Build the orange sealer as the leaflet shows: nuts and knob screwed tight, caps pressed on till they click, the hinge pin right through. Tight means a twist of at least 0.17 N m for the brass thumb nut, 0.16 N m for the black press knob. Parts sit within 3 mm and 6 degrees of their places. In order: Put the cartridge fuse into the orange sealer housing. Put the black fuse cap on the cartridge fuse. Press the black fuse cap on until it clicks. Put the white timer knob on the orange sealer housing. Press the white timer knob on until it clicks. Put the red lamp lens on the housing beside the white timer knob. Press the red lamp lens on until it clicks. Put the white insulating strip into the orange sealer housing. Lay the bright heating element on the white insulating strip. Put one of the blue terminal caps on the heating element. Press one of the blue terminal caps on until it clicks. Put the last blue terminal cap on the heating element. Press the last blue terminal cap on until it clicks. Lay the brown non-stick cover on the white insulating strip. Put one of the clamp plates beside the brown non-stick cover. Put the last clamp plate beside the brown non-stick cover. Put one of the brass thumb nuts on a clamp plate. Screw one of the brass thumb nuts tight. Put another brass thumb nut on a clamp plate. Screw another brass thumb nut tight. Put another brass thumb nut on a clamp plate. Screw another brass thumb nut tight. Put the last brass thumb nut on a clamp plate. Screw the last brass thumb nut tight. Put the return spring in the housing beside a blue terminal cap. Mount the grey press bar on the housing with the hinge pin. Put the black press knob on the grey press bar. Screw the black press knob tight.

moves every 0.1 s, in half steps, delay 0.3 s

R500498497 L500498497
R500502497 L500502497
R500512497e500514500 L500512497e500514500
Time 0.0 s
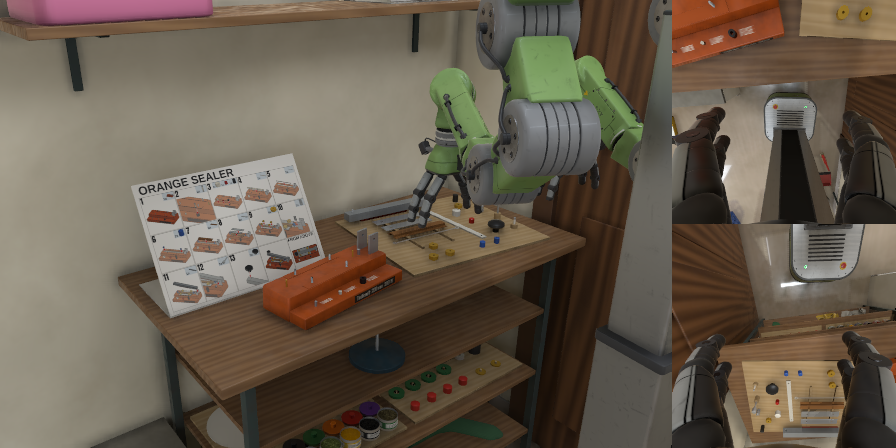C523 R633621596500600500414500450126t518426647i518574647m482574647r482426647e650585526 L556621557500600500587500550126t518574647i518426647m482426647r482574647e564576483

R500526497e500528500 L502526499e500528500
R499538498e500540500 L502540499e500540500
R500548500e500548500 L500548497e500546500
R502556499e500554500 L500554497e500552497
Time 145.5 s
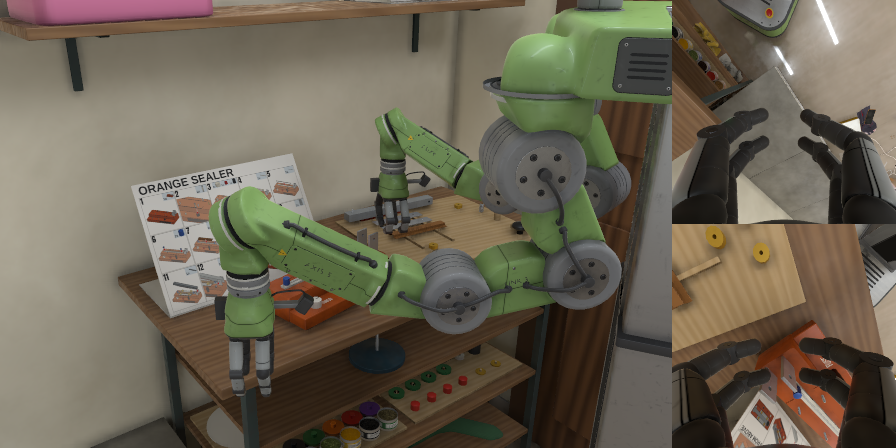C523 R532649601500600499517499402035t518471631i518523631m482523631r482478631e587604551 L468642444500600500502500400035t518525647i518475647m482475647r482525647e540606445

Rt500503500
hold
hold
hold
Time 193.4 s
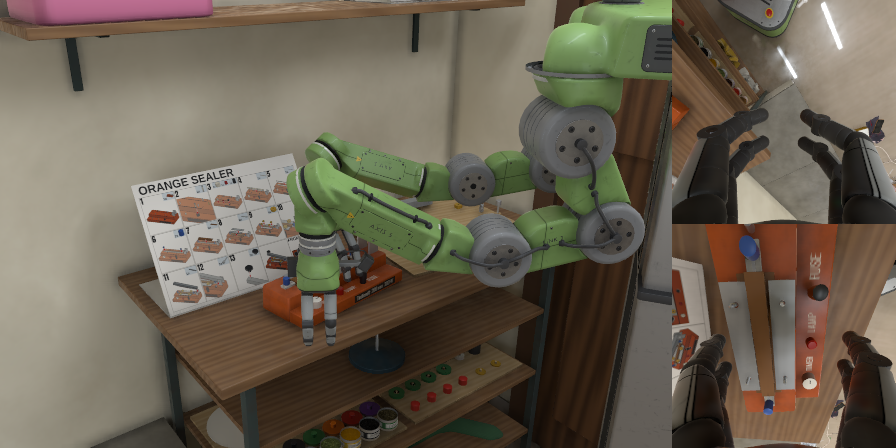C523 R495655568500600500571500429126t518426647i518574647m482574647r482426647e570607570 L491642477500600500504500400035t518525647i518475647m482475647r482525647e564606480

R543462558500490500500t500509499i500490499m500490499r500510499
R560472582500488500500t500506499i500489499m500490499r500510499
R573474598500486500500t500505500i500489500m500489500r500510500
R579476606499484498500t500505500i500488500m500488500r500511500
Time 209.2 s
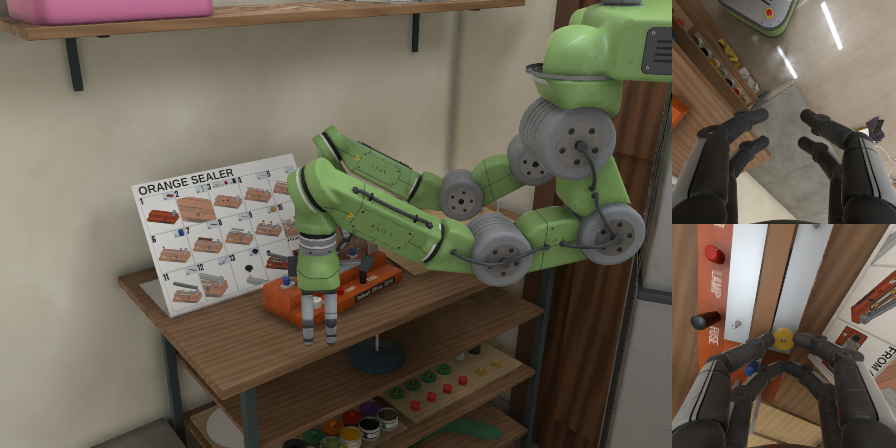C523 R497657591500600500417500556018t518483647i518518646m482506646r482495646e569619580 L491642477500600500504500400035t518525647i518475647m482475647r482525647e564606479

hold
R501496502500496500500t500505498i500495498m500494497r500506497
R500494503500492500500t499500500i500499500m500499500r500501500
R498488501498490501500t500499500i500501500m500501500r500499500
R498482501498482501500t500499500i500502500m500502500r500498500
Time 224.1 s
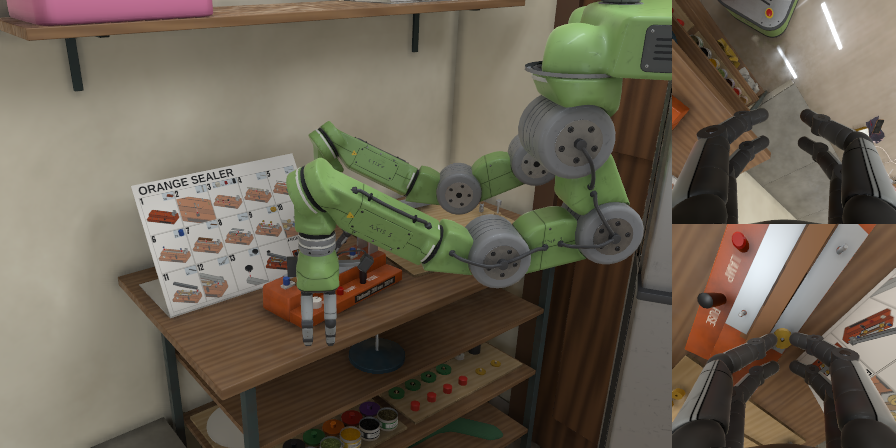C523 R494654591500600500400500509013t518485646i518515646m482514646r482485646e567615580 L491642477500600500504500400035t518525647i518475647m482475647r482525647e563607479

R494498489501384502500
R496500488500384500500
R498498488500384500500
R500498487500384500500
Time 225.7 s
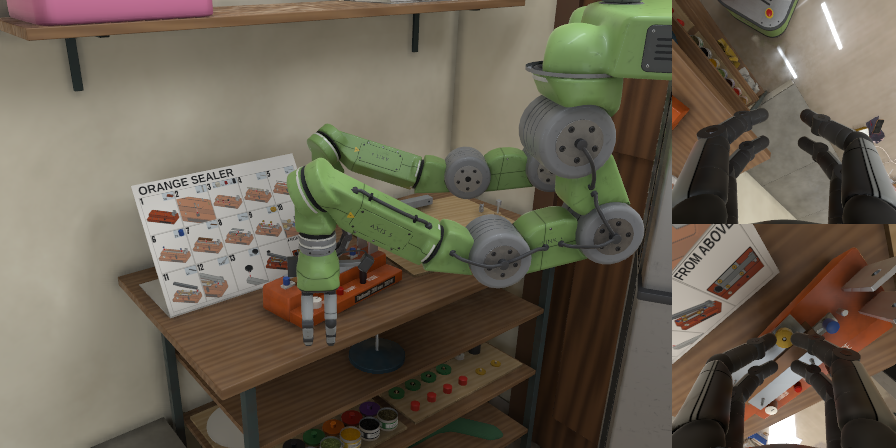C523 R495654584500600500599500512015t518485646i518515646m482515646r482485646e571605576 L491642477500600500504500400035t518525647i518475647m482475647r482525647e563607480

R510500513500384500500
R508500514500384500500
R505500516500384500500
R501502514500392500500
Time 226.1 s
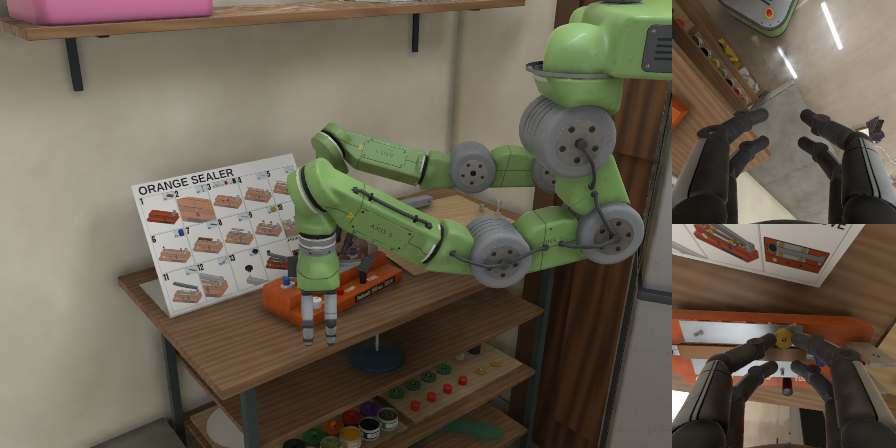C523 R497654585500600500557500582015t518485646i518515646m482515646r482485646e573601577 L491642477500600500504500400035t518525647i518475647m482475647r482525647e563607480

R502502509500430500500
R502500503500472500500
hold
hold
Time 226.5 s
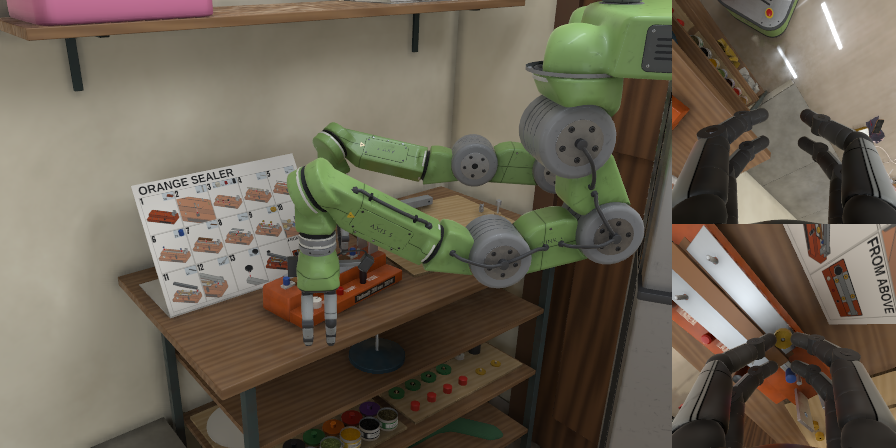C523 R498655588500600500479500598015t518485646i518515646m482515646r482485646e574598578 L491642477500600500504500400035t518525647i518475647m482475647r482525647e563607480

R502506499498512501500t500501500i500499500m500499500r500501500
R502512496498530501500t500503499i500495498m500495498r500505498
R504508492500568500500t500501500i500499500m500499500r500501500e500508497 Le497502500
R504506489502602499500t500502499i500497499m500497499r500503499 Le498496501
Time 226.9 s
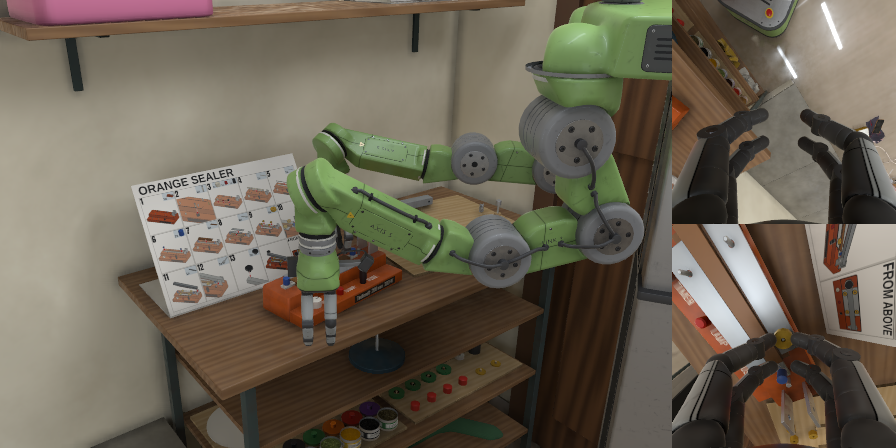C523 R498655589501600500467500594015t518485646i518515646m482515646r482485646e574597578 L491642477500600500504500400035t518525647i518475647m482475647r482525647e563607480

R502506486500620500500t500505498i500493498m500494498r500506498
R499504486500624500500
R496504488499624498500
R493506488499626498500i500492497
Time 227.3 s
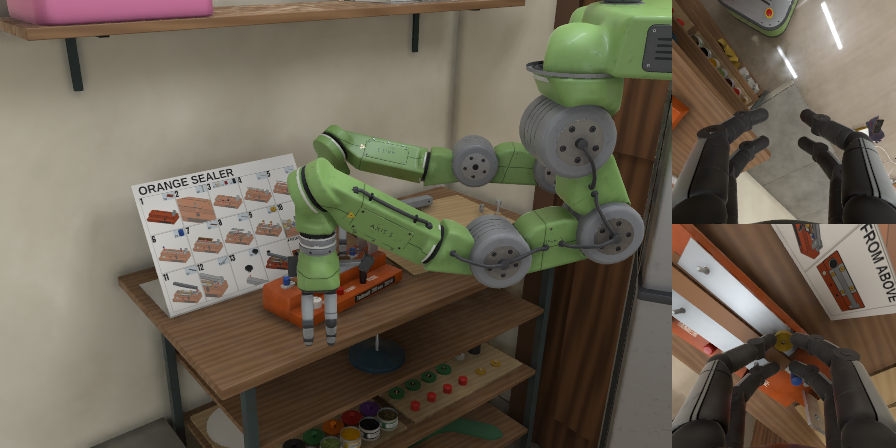C523 R497656587500600500511500599014t518485646i518515646m482513646r482487646e574599578 L491642477500600500504500400035t518525647i518475647m482475647r482525647e563607479

R490506490500624500500t500504499i500491497m500498499r500502499
R489504493500624500500t500504499i500490497m500497499r500503499
R489504496499624498500t500505499i500488496m500495498r500504498
R487506500497624500500
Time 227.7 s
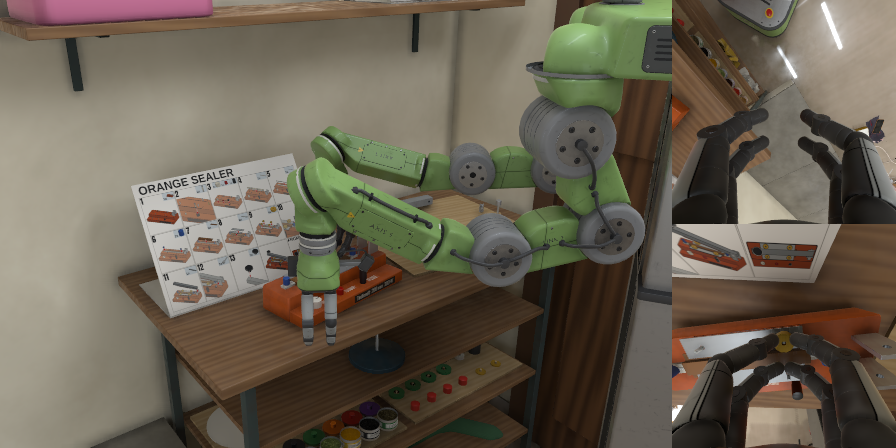C523 R496656585500600500584500555010t518488645i518514646m482508644r482492644e572603577 L491641477500600500504500400035t518525647i518475647m482475647r482525647e564606480

R487506503498626501500
R488506504500624500500t500502499i500489496m500498499r500502499
R491506507499624498500t501500500i500492497m500501500r500499500
R490506510498624501500t500499500i500494498m500503501r500498501
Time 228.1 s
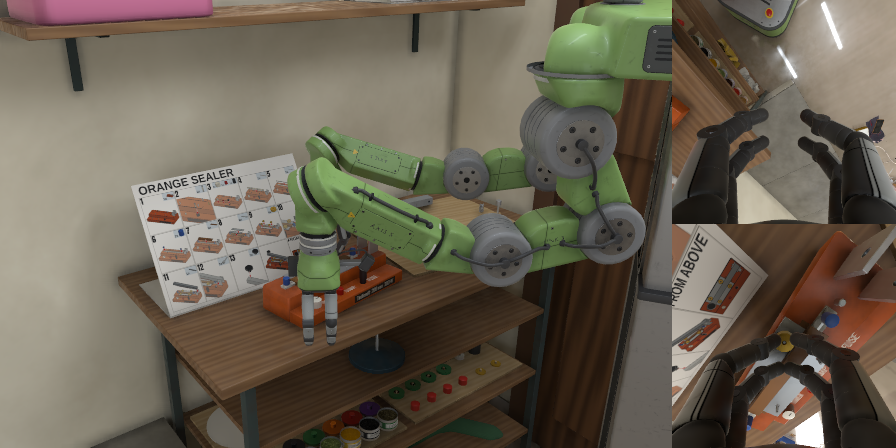C523 R493656585500600500595500470009t518490644i518515646m482506643r482493643e569606577 L491641477500600500504500400035t518525647i518475647m482475647r482525647e563606480

R494506512498624501500m500502501
R498506514498624501500t499502500i500490497m500497499r500503499
R501506517500624500500t500504499i500489496m500495498r500505498
R505506516501626502500i500489496m500494498r500506498
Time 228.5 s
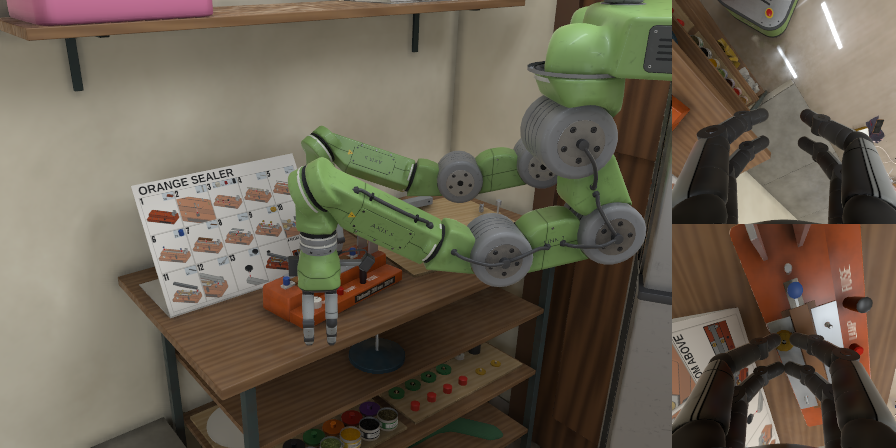C523 R491656586501600500537500407009t519490644i518514646m482507644r482492644e566608578 L492641477500600500504500400035t518525647i518475647m482475647r482525647e563606480

R508506514501626502500m500496498r500504498
R511508514501624502500i500491497m500497499r500503499
R514508512500624500500t499504499i500492497m500498499r500502499
R517508509500626500500t499504499r500501500
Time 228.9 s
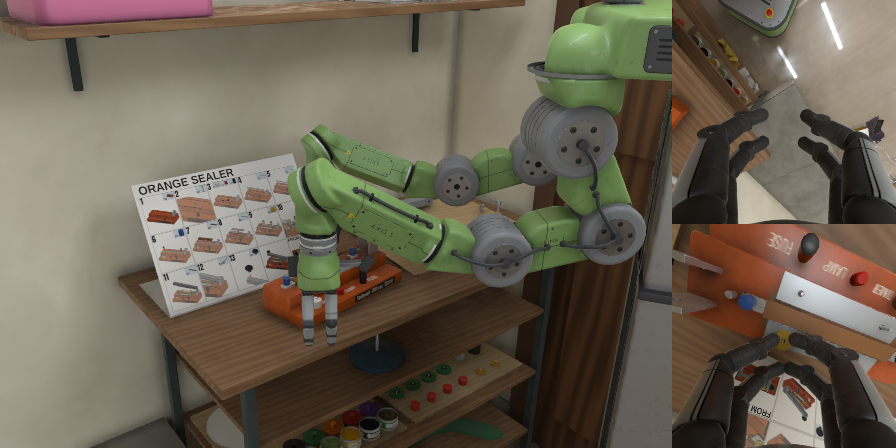C523 R491656589501600500452500412008t519488645i518513645m482506644r482493643e565611579 L491642477500600500504500400035t518525647i518475647m482475647r482525647e563606479

R518508504500626500500i500493498m500499500
R518508501501624502500t500503499i500494498r500501500
R519508498501624502500r500501500
R518508494500618500500t500502499i500495498m500500499r500500499
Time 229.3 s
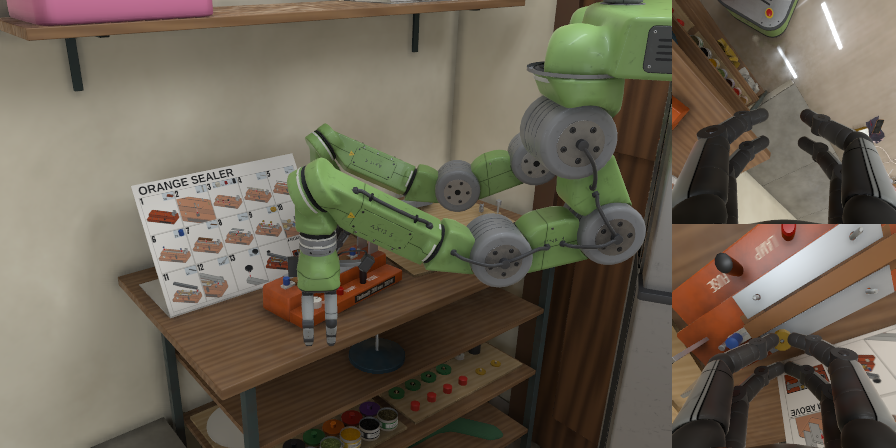C523 R493656591500600500402500482008t518488645i518512645m482507644r482493644e566614580 L491642477500600500504500400035t518525647i518475647m482475647r482525647e563606480

R512508496500576497500i500496498m500501500r500499500
R508508497500532497500
Rt500504499i500493497m500498499r500503499
Rt500506499i500490497m500495498r500505498
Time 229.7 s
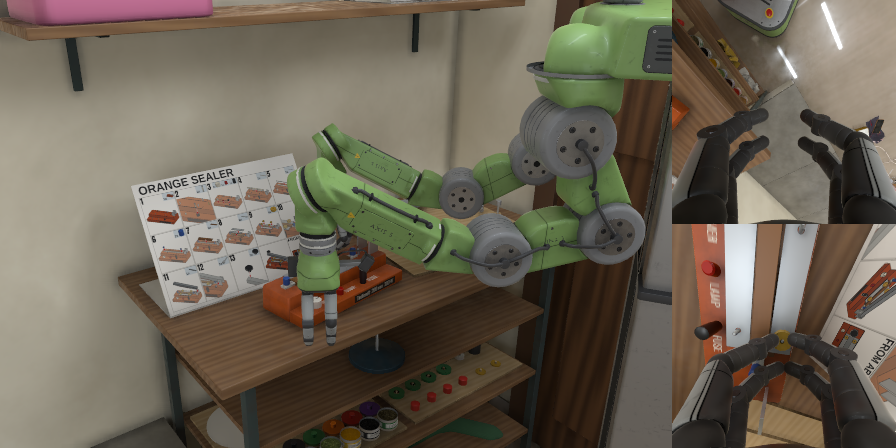C523 R496656590499600500423500563008t518488645i518512646m482507644r482493644e569618580 L491642477500600500504500400035t518525647i518475647m482475647r482525647e563606480

R504504502502492499500
R498498504502452499500t501503499i500493497m500499499r500501499
R495490507502408499500t500499501i500499500m500505502r500495502
R491490507500382500500t500496501i500503501m500509503r500491503
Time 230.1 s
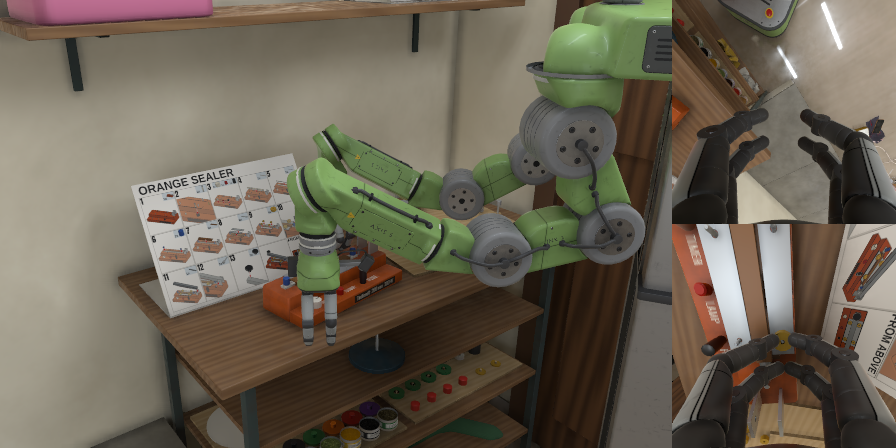C523 R496656590500600500432500573008t518488645i518512645m482507644r482493644e569619580 L491642477500600500504500400035t518525647i518475647m482475647r482525647e563606480

R490492503500378500500i500503501
R490496500500378500500
R489496496500378500500
R488498494498378501500
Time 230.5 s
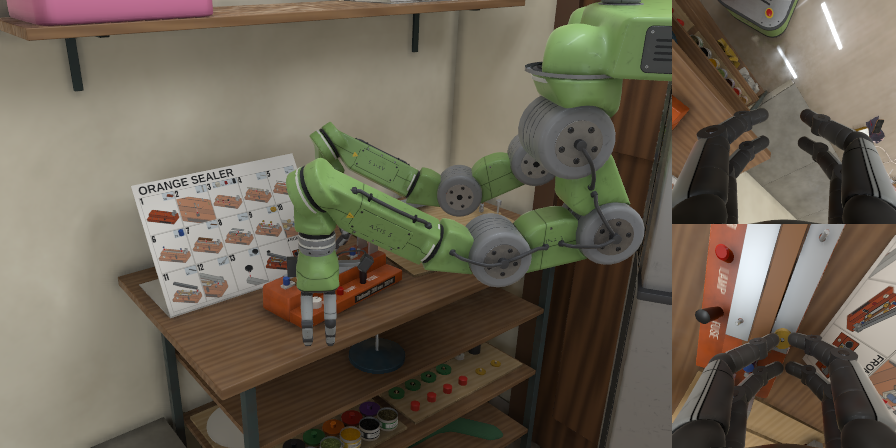C523 R495655591500600500404500527009t518487646i518512646m482510645r482490645e568616580 L491642477500600500504500400035t518525647i518475647m482475647r482525647e564606480

R489498493498378501500
R494500489501378502500
R497498487501380502500
R499498486500380500500
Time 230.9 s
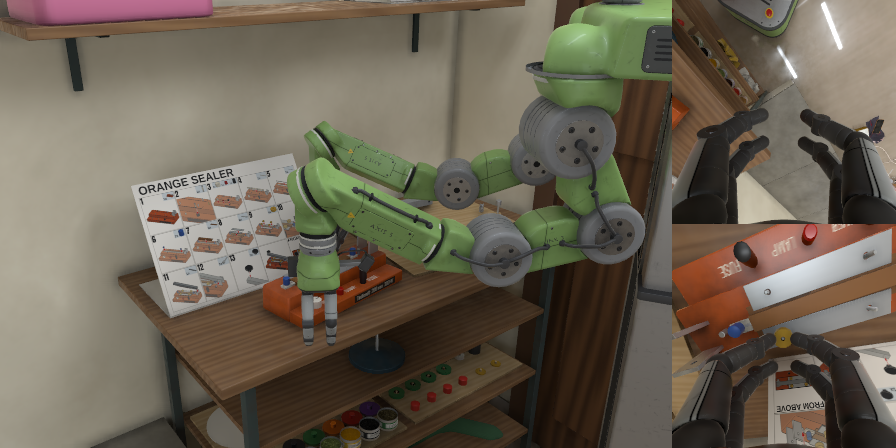C523 R492654590500600500417500443015t518484646i518515647m482515646r482485646e566612580 L491642477500600500504500400035t518525647i518475647m482475647r482525647e564606480

R502498486500378500500
R506500485500378500500
R509498485500378500500
R510498490500378500500
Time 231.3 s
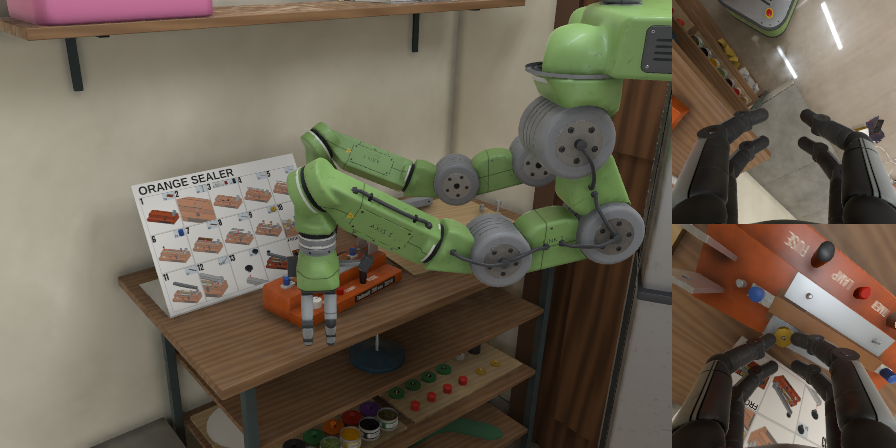C523 R490654588500600500490500401015t518484646i518515647m482515646r482485646e565609579 L491642477500600500504500400035t518525647i518475647m482475647r482525647e564606480

R514498492500378500500
R516498495500380500500
R518498496500378500500
R517500499500378500500
